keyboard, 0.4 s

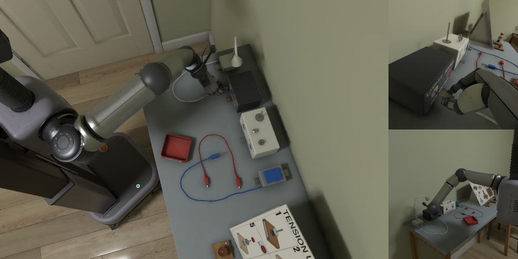R 64 1109 527, 57 81 15, 25 0 -97, 0, tips 13 30 104, 13 48 105, 5 37 55, -8 35 49. Base. Camera 1154, -4 95 31, 100 4 0

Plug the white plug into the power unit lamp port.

> d8 r1 w5 e4 thumb 1 3 -3 index 1 -2 -3 middle 0 1 -2 ring 0 1 -2
